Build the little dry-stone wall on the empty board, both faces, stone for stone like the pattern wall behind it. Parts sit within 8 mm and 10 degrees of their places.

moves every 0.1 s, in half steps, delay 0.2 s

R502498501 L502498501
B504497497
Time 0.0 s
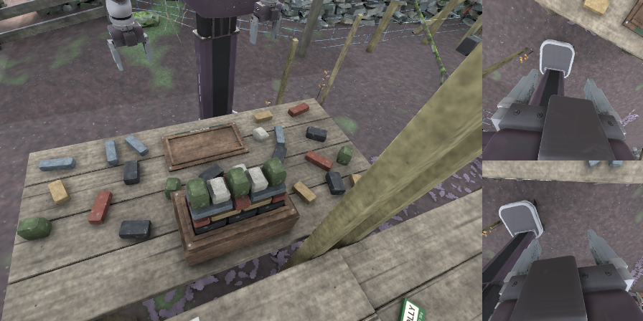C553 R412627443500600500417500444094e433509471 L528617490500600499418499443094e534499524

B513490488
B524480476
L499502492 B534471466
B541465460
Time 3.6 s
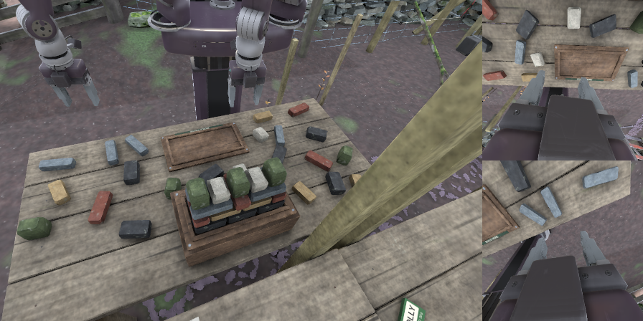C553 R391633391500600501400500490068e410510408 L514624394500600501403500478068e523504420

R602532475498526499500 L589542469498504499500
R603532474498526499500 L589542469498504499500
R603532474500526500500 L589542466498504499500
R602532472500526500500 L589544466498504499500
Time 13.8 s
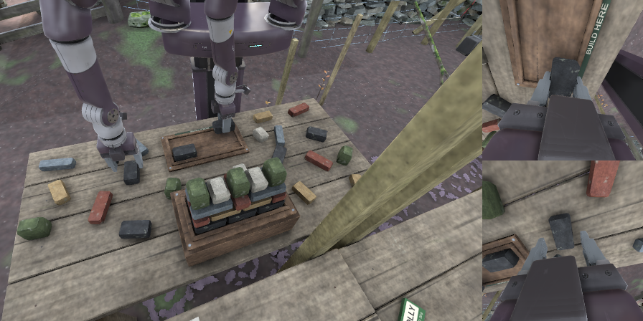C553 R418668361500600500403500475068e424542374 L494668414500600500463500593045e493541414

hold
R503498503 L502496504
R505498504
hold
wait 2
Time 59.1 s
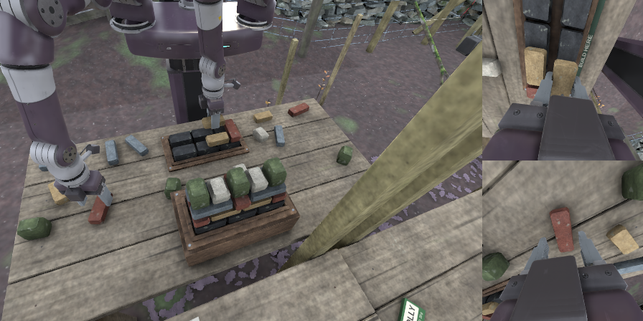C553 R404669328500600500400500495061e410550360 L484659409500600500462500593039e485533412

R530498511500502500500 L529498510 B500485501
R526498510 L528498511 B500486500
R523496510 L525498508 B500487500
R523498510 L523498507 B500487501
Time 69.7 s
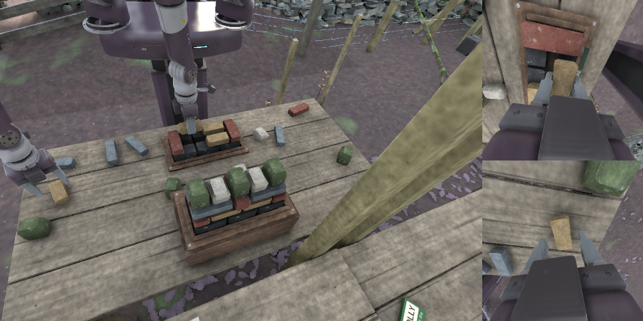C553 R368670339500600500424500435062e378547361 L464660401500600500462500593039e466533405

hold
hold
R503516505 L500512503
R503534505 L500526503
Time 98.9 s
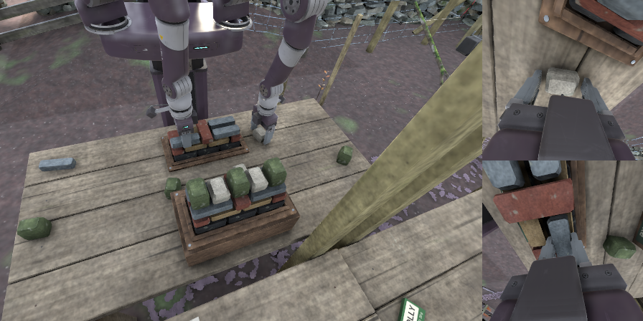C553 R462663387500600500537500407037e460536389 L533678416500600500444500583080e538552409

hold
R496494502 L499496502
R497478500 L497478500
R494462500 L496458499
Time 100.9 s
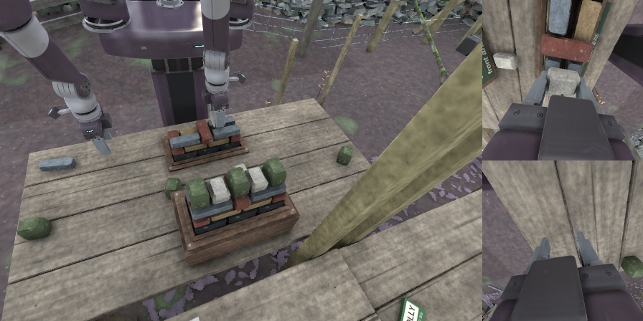C553 R394661373501600500527500404055e390535366 L488649403500600501462499593058e488523403

R398518480499504502500
R401520479499504502500
R411520480500504503500
R424518484500504503500
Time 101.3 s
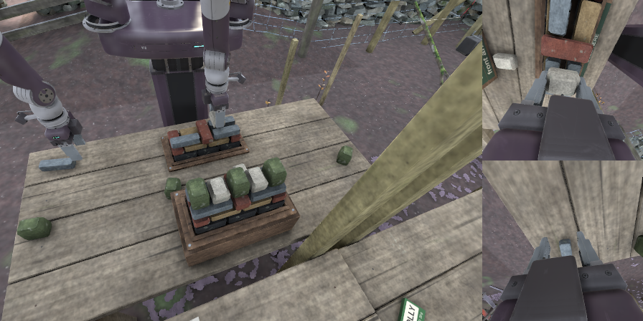C553 R372665369501600500523500403055e370539371 L488649403500600501462500593058e488523403

R444516488499504502500
R463512491
R481506497
R493500499
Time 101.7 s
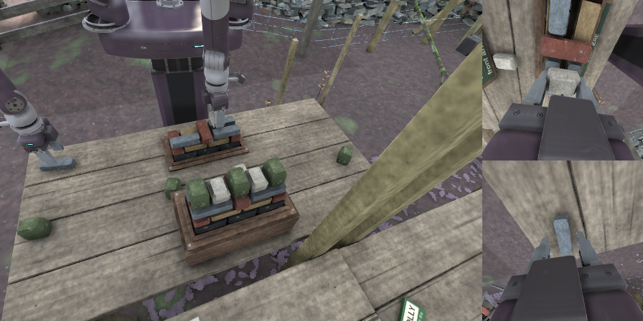C553 R357669366500600500520500402055e363543374 L488649403500600501462499593058e488523403

hold
hold
hold
hold
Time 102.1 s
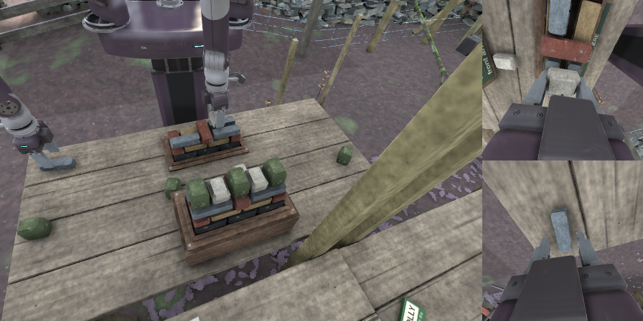C553 R355670366500600500520500402055e362543374 L488649403500600501462499593058e488523403

R503498503 L503498503
R506496502 L505498504
hold
hold
hold
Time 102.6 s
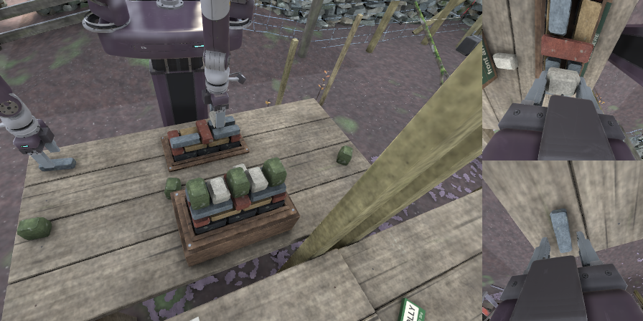C553 R356670366500600500520500402055e362543374 L489649403500600501462499593058e488523403

R497516503 L500508503
R497534503 L499518502499502502500
R500536503 L500520500
R502530504e491530489 L502516501e503510497
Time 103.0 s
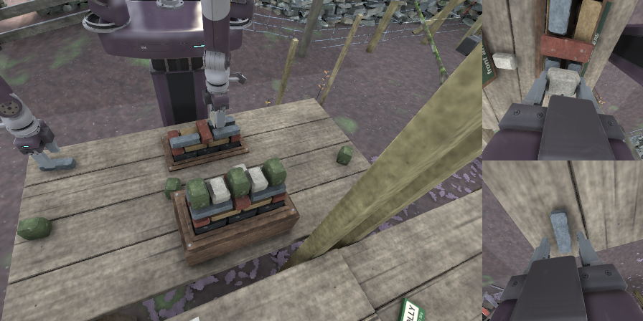C553 R355672366500600500520500402055e362547373 L488651403500600501462500593058e488525402

R503522503e491524489 L503514503
R503516503 L502512504
L500506503
R500500503
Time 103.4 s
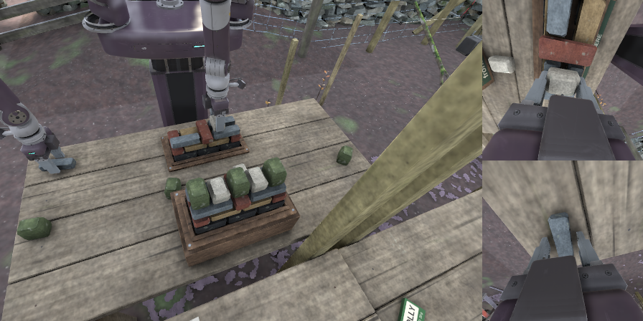C553 R355679366500600500520500402055e360552372 L489655403500600500463500593058e488529401

hold
R502498501500500500468 L502502501498500499510
L502502501498500499506
hold
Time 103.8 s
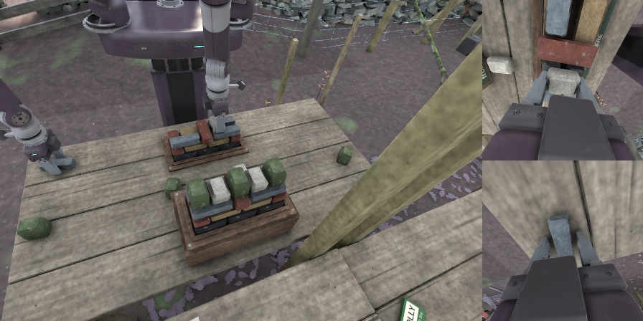C553 R355680366500600500520500402055e360553372 L488655403500600500463500593060e488529401

hold
R502494501 L502494504
R505480504 L500478503
R515462508 L502460501500498500500
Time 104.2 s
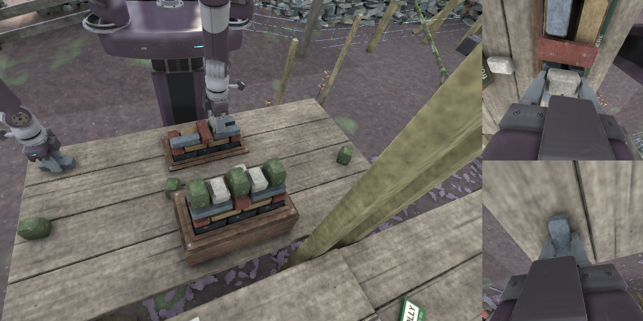C553 R355680366500600500520500402033e360553371 L488656403500600500463500593064e488529401

R541454517500498500500 L507452495500492500500
R567452524500496500500 L512452489500484500500
R587458529500496500500 L519466479500474500500
R598464533500494500500 L524482470502466501500
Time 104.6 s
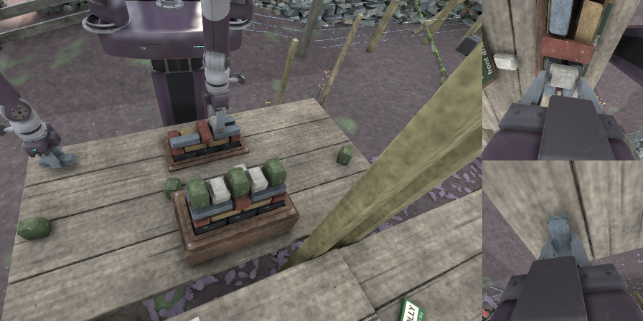C553 R361672368500600500521500402033e366544370 L489647402500600500459501591064e490519406

R604470536501494498500 L523494465502462501500
R606474537501496498500 L525500466500462500500
R606476537500496497500 L525502466498462499500
R606476537500494497500 L525504469500462500500
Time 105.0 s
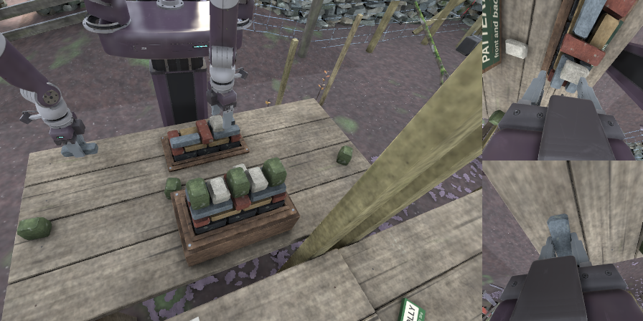C553 R383665374499600500525500403033e383538365 L494644395500600500437500578064e495518405

R606476537500494497500 L525506469500462500500
R606474537500494497500 L526508467498462499500
R607474539500494497500 L525508466498462499500
R606476537501494498500 L525508466498462499500
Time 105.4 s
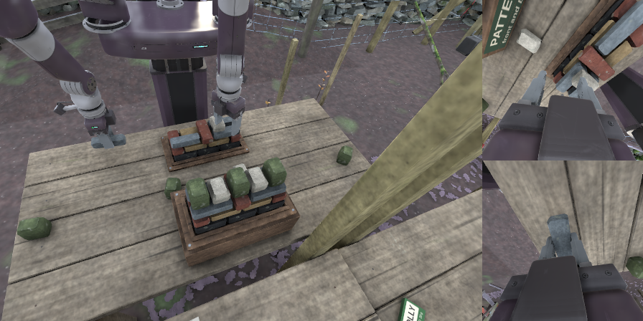C553 R405660381499600500529500404033e410535365 L499645387500600500417499556064e499520400

R606478537501494498500 L523512467498462499500
R607478536 L522514469500462500500
R606480537500496497500 L521516470500462500500
R604484536500494497500 L521518470498462499500
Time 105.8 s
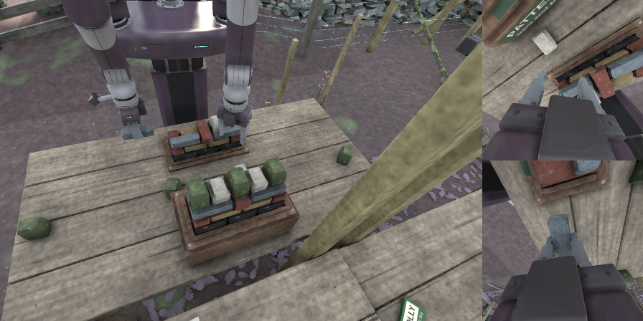C553 R428655389499600500533500406033e441530377 L504648379500600500405500530064e503524397

R596492534503494497500 L519522472498464499500
R584498529503496497500 L518526473498464499500
R562504520 L514530475498462499500
R542506513501498498500 L511532478498462499500
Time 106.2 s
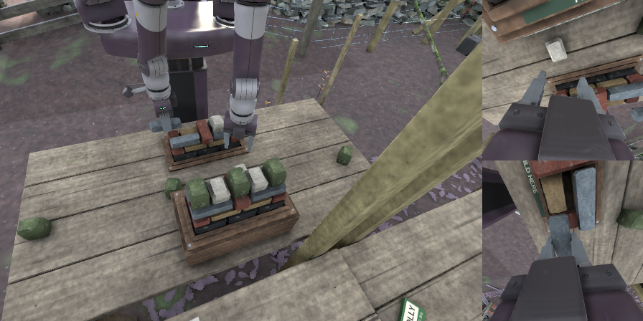C553 R450653396499600499536500407033e458526393 L509652373500600500400500502064e506530393

R520504507 L510534482500462500500
L509534487500462500500
L506532490498466499500
L504528493498472499500
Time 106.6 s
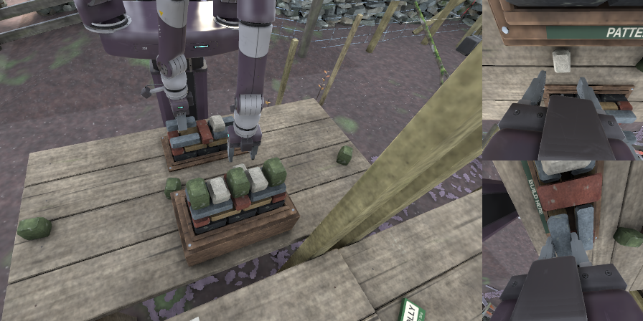C553 R458654398500600500537500407033e462527396 L512660368500600501404500473064e508538390

L503522497498480499500
L501514498497486500500
L499506502
L499500502500498500500
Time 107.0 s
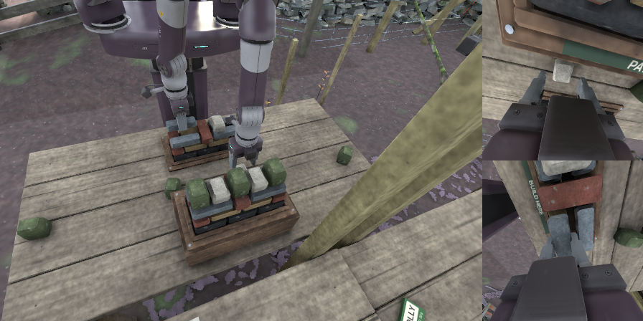C553 R458654398500600500537500407033e461527396 L514666367500600501411500455064e509544389

hold
hold
hold
hold
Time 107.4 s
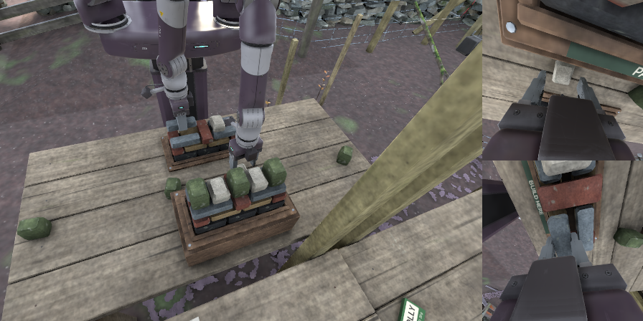C553 R458654398500600500537500407033e461527396 L514667366500600500412500453064e509544388

R496498502 L497498500
L494498500
hold
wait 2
R499514502 L500518503500506500500
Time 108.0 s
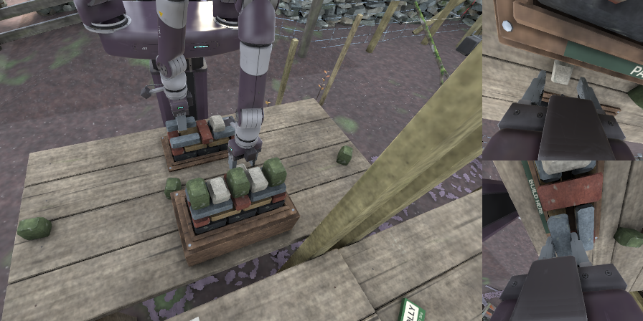C553 R457654398500600500537500407033e461527396 L513667366500600500412500453064e509544388

R500528500 L502538504500510500500
R500532500 L502544504
R499526502 L499536502
R499520502 L499526502
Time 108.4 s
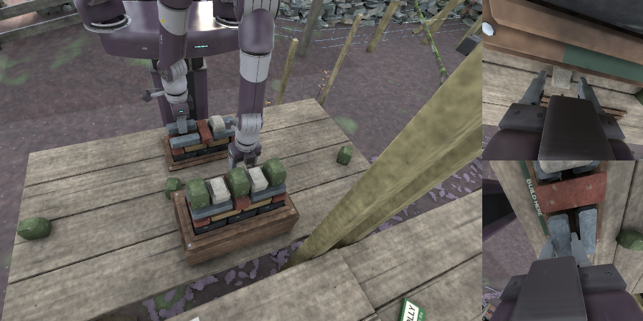C553 R457659398500600500537500407033e463533395 L514674367500600501410500457064e509550387

R499514502 L499516502498502499500
hold
hold
L499498502
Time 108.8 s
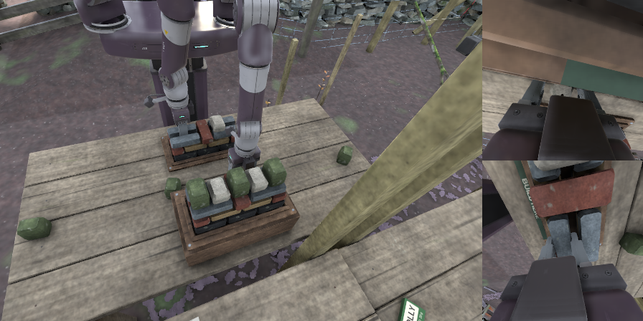C553 R457663398500600500537500407033e464536394 L514678367500600500410500457064e509554387

R497502503500498500510 L499498502500500500470
R497502503500498500505
R497502503500500500500
hold
R500486500 L499488502
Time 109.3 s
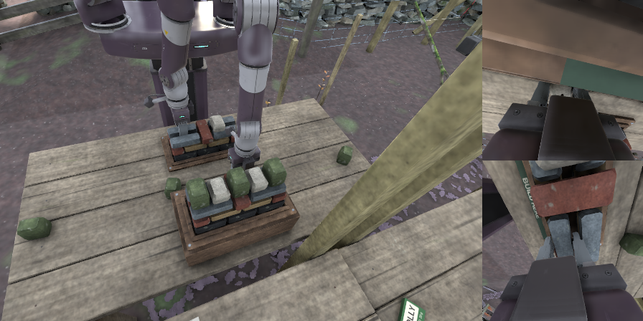C553 R457663398500600500538500407038e464537394 L514678367500600500409500457043e509554387

R499468502 L497470500
R490454494500504500500 L493446502
R474450478500514500500 L488426505
R456458459500524500540 L472416507500502500500
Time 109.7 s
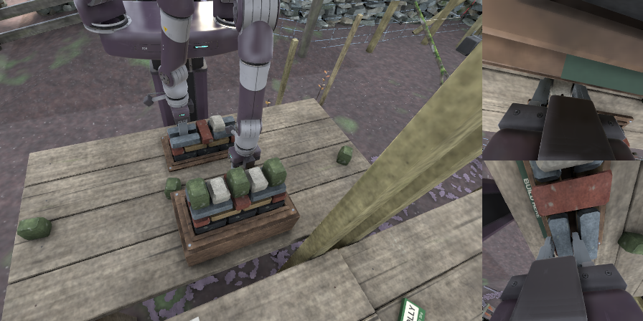C553 R457659398500600500537500407038e462531395 L513674366500600500410500457043e509548387

R441476440500532500540 L450416512
R430492431500538500530 L427430519502502501500
R427500428499540502500 L411452525502504501500
R427504428499538502500 L403466534
